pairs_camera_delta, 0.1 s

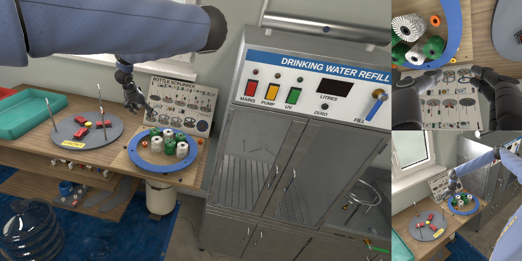R -285 -99 1131, 9 52 85, -89 -34 30, 61, tips 0 -43 177, 15 41 178, -15 42 178. Base. Camera 760, 11 -82 -57

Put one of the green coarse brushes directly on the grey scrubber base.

position x=+36 y=+33 z=-2 rotation rx=+0.3 ry=+2.1 rz=+0.5 grip=+1 thumb thumb_x=+0 thumb_y=+0 thumb_z=+0 index index_x=+0 index_y=+0 index_z=+0 middle middle_x=+0 middle_y=+0 middle_z=+0 | base forward=+0 left=+0 turn_left=+0.0
